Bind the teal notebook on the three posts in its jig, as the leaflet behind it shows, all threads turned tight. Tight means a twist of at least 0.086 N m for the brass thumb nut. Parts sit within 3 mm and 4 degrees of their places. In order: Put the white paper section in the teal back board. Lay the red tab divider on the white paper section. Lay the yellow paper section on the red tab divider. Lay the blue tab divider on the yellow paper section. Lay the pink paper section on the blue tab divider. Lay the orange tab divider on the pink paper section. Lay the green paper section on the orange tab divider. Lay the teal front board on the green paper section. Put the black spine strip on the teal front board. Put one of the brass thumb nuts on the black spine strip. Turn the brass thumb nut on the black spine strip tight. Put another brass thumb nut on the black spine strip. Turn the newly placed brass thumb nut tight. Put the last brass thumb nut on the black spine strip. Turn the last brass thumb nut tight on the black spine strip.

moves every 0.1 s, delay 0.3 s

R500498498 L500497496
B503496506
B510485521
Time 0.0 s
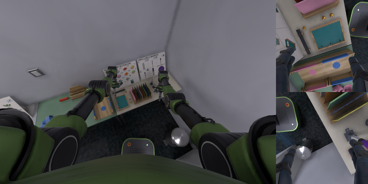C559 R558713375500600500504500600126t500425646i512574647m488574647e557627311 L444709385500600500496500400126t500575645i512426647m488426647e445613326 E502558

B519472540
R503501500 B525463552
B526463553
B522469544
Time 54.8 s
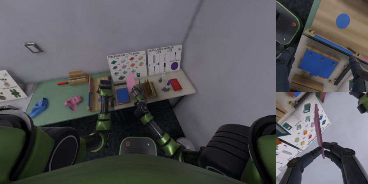C558 R495664360456498590434432466000t500494644i512508646m488509646e562656237 L436686361500600500446500584126t500575645i512426647m488426647e446655263 E502558

R467555491495498527500
R466558490495498524500
R467556491495499521500
R473549492495499517500
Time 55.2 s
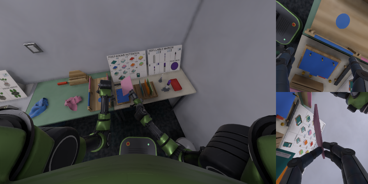C558 R486678358454487588464413468000t500494644i512508646m488509646e560656239 L436686361500600500446500584126t500575645i512426647m488426647e446655263 E502558

R480541494496499512500
R487531495497500508500
R492523496498500505500
R495514497
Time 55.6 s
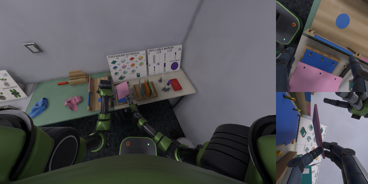C558 R477694356457482588482406472000t500494644i512508646m488509646e555656245 L436686361500600500446500584126t500575645i512426647m488426647e446655263 E502558

hold
Rt500525485i500475485m500474485
hold
hold
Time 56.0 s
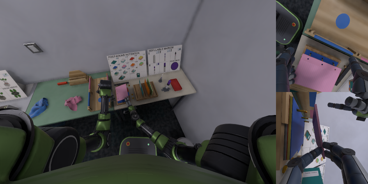C558 R474700355458481589487405474000t500494644i512508646m488509646e552656248 L436686361500600500446500584126t500575645i512426647m488426647e446655263 E502558

R501503499500500501500
R500506499500500502500
R500509499500500503500
R500510499
R500507499500501502500
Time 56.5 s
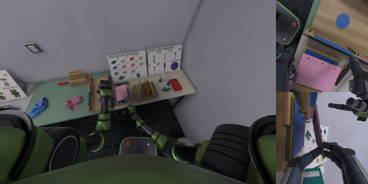C558 R474701355458481589487404474000t500494644i512508646m488509646e552656248 L436686361500600500446500584126t500575645i512426647m488426647e446655263 E502558

R500504499
hold
hold
hold
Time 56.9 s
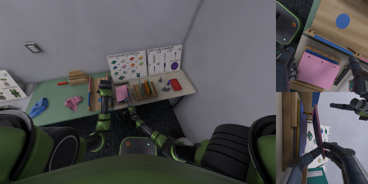C558 R474704355459480589489404474000t500494644i512508646m488509646e550656249 L436686361500600500446500584126t500575645i512426647m488426647e446655263 E502558

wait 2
R500501499500500499500
R500503499t500524486i500474485
R500504499499500499500
R500504499498500499500
R501503500496500499500
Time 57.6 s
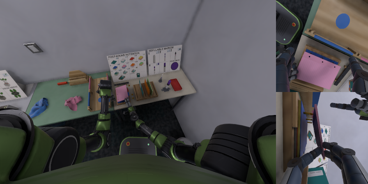C558 R474704355459481589489404474000t500494644i512508646m488509646e550656249 L436686361500600500446500584126t500575645i512426647m488426647e446655263 E502558

R501502500495500499500
R501501500496500499500
hold
hold
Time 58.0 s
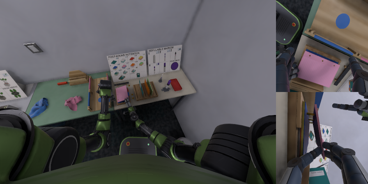C558 R474706355459484590488404477000t500494644i512508646m488509646e550656249 L436686361500600500446500584126t500575645i512426647m488426647e446655263 E502558

R500499499
hold
hold
R500499499500500500500t500512494i500486493m500486493
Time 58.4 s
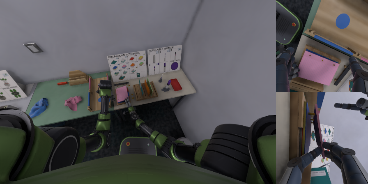C558 R474706356459487590487403480000t500494644i512508646m488509646e550656249 L436686361500600500446500584126t500575645i512426647m488426647e446655263 E502558

Rt500501500i500499500m500499500
Rt500499500i500501500m500501500
Rt500498500i500503500m500503500
hold
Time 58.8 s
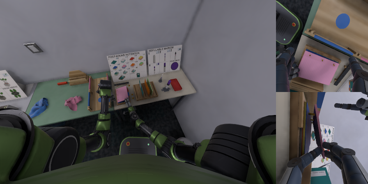C558 R474706355459487590487403480000t500493644i512508646m488509646e550656249 L436686361500600500446500584126t500575645i512426647m488426647e446655263 E502558

hold
hold
hold
R502499496498501499500m500499500
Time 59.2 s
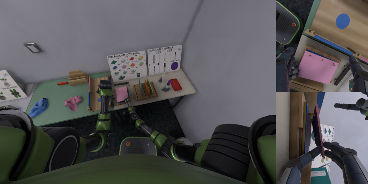C558 R474706355459487590487403480004t500490644i512511646m488512646e550656249 L436686361500600500446500584126t500575645i512426647m488426647e446655263 E502558

R503499489493502497500
R504499482489502495500t500500499
R505499477487502495500
R510499480489502491500t500498501
R518496489495502486500t500497502
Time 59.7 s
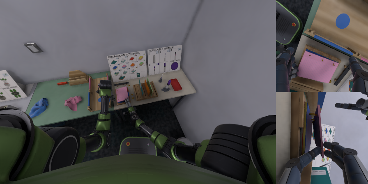C558 R475706353460493591484402485004t500490644i512512646m488511646e552656247 L436687361500600500446500584126t500575645i512426647m488426647e446655263 E502558

R531493499501501479500t500498502
R543489506506500471500
R552487509508500466500
R556486510509500462500
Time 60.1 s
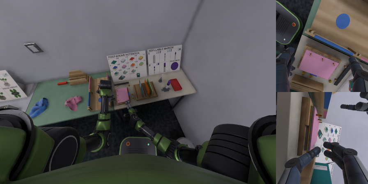C558 R479706349462505592471404494007t500488645i512512646m488511646e557656243 L436686361500600500446500584126t500575645i512426647m488426647e446655263 E502558

R557485511510501461500
R558485511510501461500
R558485511511501461500
R558485511510501461500
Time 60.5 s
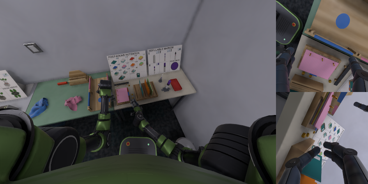C558 R496702352464512593437423486007t500488646i512512646m488511646e561656238 L436686361500600500446500584126t500575645i512426647m488426647e446655263 E502558

R557485511510501461500
R557485511510501461500
R554487510510501464500
R547489508509500468500
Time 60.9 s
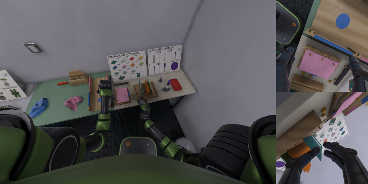C558 R514697356471517594412458480007t500488646i512512646m488511646e564655233 L436686361500600500446500584126t500575645i512426647m488426647e446655263 E502558

R535492505507500476500
hold
R509497501
R503499500501501498500
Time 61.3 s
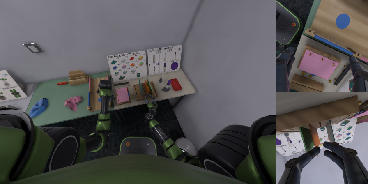C558 R530694359477518596403494477007t500488646i512512646m488511646e564655229 L436686361500600500446500584126t500575645i512426647m488426647e446655263 E502558

hold
R500499499
R499499500
R498500508
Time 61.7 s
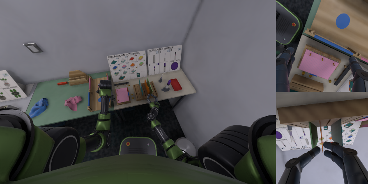C558 R532693359478517596403500478007t500488646i512512646m488511646e564655229 L436686361500600500446500584126t500575645i512426647m488426647e446655263 E502558

R496502516
R495502519
R496502517
R497502514
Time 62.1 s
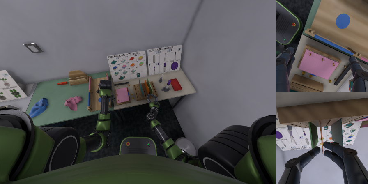C558 R532694361478517596402500478007t500488646i512512646m488511646e563655231 L436686361500600500446500584126t500575645i512426647m488426647e446655263 E502558

R498502511
R498501507
hold
hold
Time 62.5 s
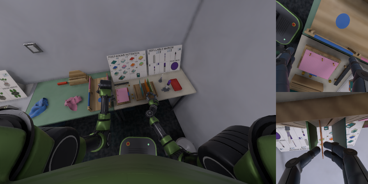C558 R531695366478517596402500478007t500488646i512512646m488511646e560656235 L436686361500600500446500584126t500575645i512426647m488426647e446655263 E502558

Rt500505500i500496500m500497500
Rm500496500
Rt500505500i500495500m500496500
Rt500504500i500495500m500496500
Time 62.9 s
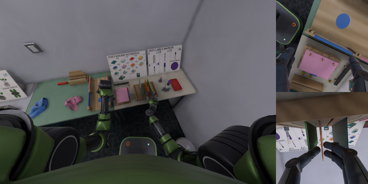C558 R530695367478517596402500478005t500489646i512511646m488511646e560656236 L436686361500600500446500584126t500575645i512426647m488426647e446655263 E502558

Rt500506497i500496498m500496498
Rt500518490i500487494m500487494
Rt500528481i500479488m500479488
Rt500529479i500476486m500476486
Rt500529480
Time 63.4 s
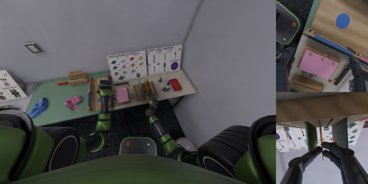C558 R530695367478517596402500478000t500493646i512507647m488507646e560656236 L436686361500600500446500584126t500575645i512426647m488426647e446655263 E502558

Rt500528481
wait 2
R500493499
R500485499
R500473499
R500462499
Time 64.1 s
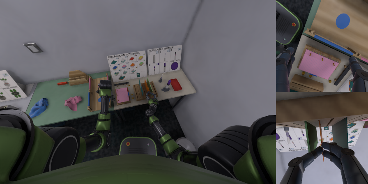C558 R530695367478517596402500478000t500495644i512507646m488507646e560656236 L436686361500600500446500584126t500575645i512426647m488426647e446655263 E502558

R500449499
R500439499
R500432499
R499431498500500501500
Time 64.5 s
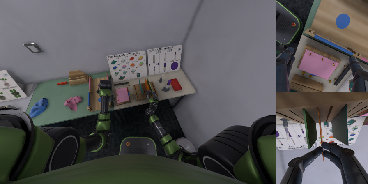C558 R530684367478517596402500478000t500495644i512507646m488507646e561655234 L436686361500600500446500584126t500575645i512426647m488426647e446655263 E502558

R492437497500500506500
R483448495499499513500
R471470493497497521500
R462490491496496528500
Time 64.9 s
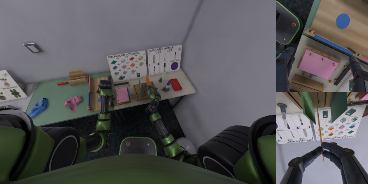C558 R530664367478518596402499478000t500495644i512507646m488507646e562655232 L436686361500600500446500584126t500575645i512426647m488426647e446655263 E502558

R456505490495495532500
R453512489495495534500
R453515489494495535500
R452516488494495536500
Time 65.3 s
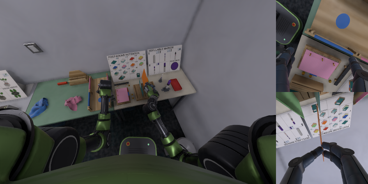C558 R519657365471514595407473476000t500495644i512507646m488507646e562655234 L436686361500600500446500584126t500575645i512426647m488426647e446655263 E502558

R452518488494495536500
R452523488494495535500t500527482i500476486m500476486
R453532489494496533500
R455542489494497532500
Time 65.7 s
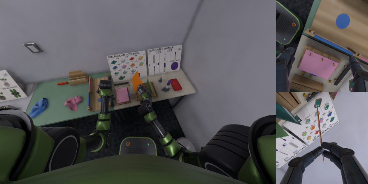C558 R504662362462506592426438474000t500495644i512507646m488507646e562656236 L436686361500600500446500584126t500575645i512426647m488426647e446655263 E502558

R458551489494498529500
R461557490494498526500
R464558490495499523500
R468556491495499520500
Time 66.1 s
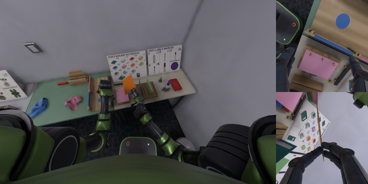C558 R489673359459497591453415476000t500495644i512507646m488507646e560656239 L436686361500600500446500584126t500575645i512426647m488426647e446655263 E502558

R474549493496499516500
R481541494497499512500
R487531496498499508500
R491523496498499505500
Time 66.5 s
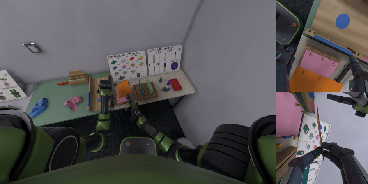C558 R478691357460492591475405480000t500495644i512507646m488507646e556656244 L436686361500600500446500584126t500575645i512426647m488426647e446655263 E502558

hold
R498507498
hold
hold
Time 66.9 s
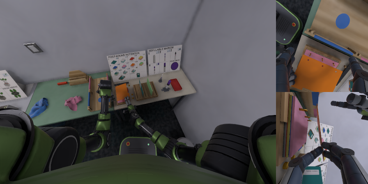C558 R475700356460490591482403482000t500495644i512507646m488507646e553656247 L436686361500600500446500584126t500575645i512426647m488426647e446655263 E502558

hold
hold
R500502499499500500500
R500505499498501500500
R500508499
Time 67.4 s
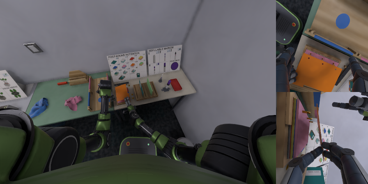C558 R474700356460491591482403482000t500495644i512507646m488507646e552656247 L436686361500600500446500584126t500575645i512426647m488426647e446655263 E502558

R500509499498501500500t500526483i500475485
R500507499498501500500
hold
hold
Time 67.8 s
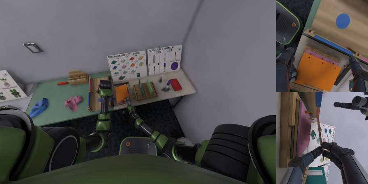C558 R474703356460492591482403484000t500495644i512507646m488507646e552656248 L436686361500600500446500584126t500575645i512426647m488426647e446655263 E502558

hold
hold
R500501498
R500502498
R500504498499500500500
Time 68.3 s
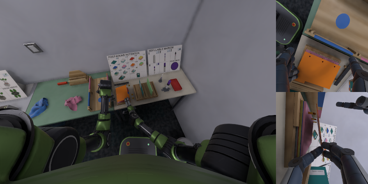C558 R474704356461494592482403486000t500495644i512506646m488507646e551656248 L436686361500600500446500584126t500575645i512426647m488426647e446655263 E502558

R500504499498500500500
R501503500496500499500
R501502501495500499500
R500501500495500499500
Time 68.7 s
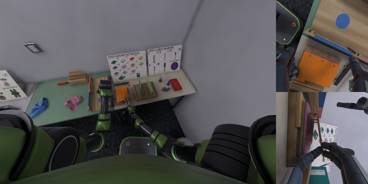C558 R474705355461495592482403487000t500495644i512506646m488507646e551656248 L436686361500600500446500584126t500575645i512426647m488426647e446655263 E502558

hold
Rm500475485
hold
hold
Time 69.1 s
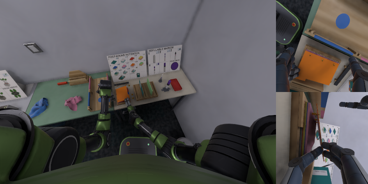C558 R474706356461500592481402492000t500495644i512506646m488507646e551656248 L436686361500600500446500584126t500575645i512426647m488426647e446655263 E502558

Rt500520489i500481490m500481490
Rt500507497i500493497m500493497
Rt500499500i500501500m500501500
Rt500498500i500502500m500502500
Rt500497500i500503500m500503500
Ri500503500
Rm500502500
Ri500501500m500501500
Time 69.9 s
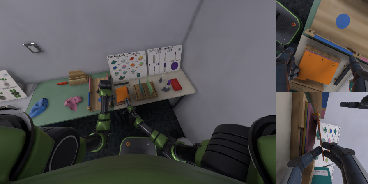C558 R474706356461500592481402492001t500491645i512509646m488510646e551656248 L436686361500600500446500584126t500575645i512426647m488426647e446655263 E502558

R501499498
R502499493496501498500
R504499486492502496500
R505499480488503495500
R507499478487503493500
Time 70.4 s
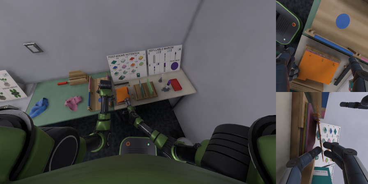C558 R474706355461501592480402493004t500490645i512511646m488511646e551656248 L436686361500600500446500584126t500575645i512426647m488426647e446655263 E502558

R515497485492502489500
R527495494499500483500t500498500
R542492504505498476500t500497500i500501500m500501500
R553488509509497470500
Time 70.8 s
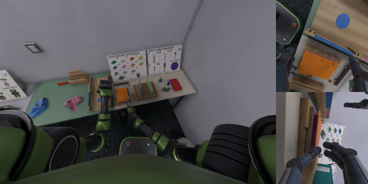C558 R476706350465515592474404505004t500490645i512511646m488511646e554656245 L436686361500600500446500584126t500575645i512426647m488426647e446655263 E502558

R561486511511497465500
R564485512512498463500i500501500
R565486512513498462500
R565486512513498462500
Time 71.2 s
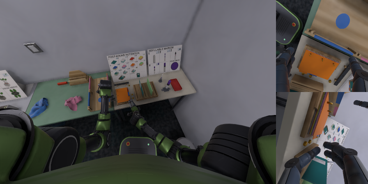C558 R491703351467519592447415498007t500487645i512512646m488512646e559656240 L436687361500600500446500584126t500575645i512426647m488426647e446655263 E502558

R565486512513497462500t500499500
R565486512512498462500
R566486512512498462500
R564486512512498463500
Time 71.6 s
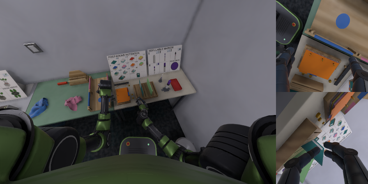C558 R511699355472520594418445487008t500487645i512512646m488512646e563655234 L436686361500600500446500584126t500575645i512426647m488426647e446655263 E502558

R557488510511498467500
R547490508510498473500
R530494505507499482500
R516497502
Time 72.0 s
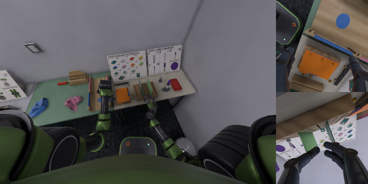C558 R531695359477519595404483480009t500486645i512512646m488512646e564655228 L436686361500600500446500584126t500575645i512426647m488426647e446655263 E502558

R506499501502500496500
hold
hold
hold
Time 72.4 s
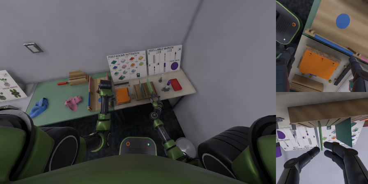C558 R539693361478517596402500478009t500486645i512512646m488512646e562654227 L436686361500600500446500584126t500575645i512426647m488426647e446655263 E502558

R498500508
R497502516
R496502520
R496502518
R496502514
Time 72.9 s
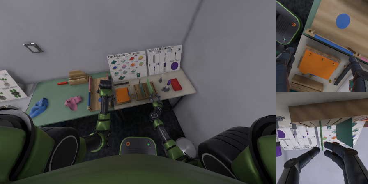C558 R539693362478517596402500478009t500486645i512512646m488512646e562655229 L436686361500600500446500584126t500575645i512426647m488426647e446655263 E502558

R497501512
R498501508
R499500504
hold
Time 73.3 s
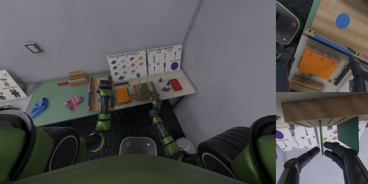C558 R538694368478517596402500478009t500486645i512512646m488512646e560656234 L436686361500600500446500584126t500575645i512426647m488426647e446655263 E502558

Rt500503500i500497500m500497500
Ri500496500m500496500
Rt500504500i500496500
Rt500504500i500496500m500496500
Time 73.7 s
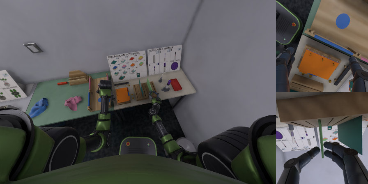C558 R537695369478517596402500478009t500486645i512512646m488512646e559656235 L436686361500600500446500584126t500575645i512426647m488426647e446655263 E502558

Rt500499500i500495500m500498500
Rt500505498i500496498m500496498
Rt500517491i500487494m500487494
Rt500528483i500480488m500480489
Rt500529481i500477487m500477487
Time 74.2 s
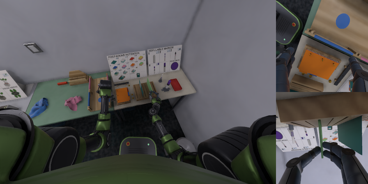C558 R537695369478517596402500478002t500489645i512508647m488508647e559656235 L436686361500600500446500584126t500575645i512426647m488426647e446655263 E502558

hold
hold
R500493499t500527483
R500485499i500477487
R500472499
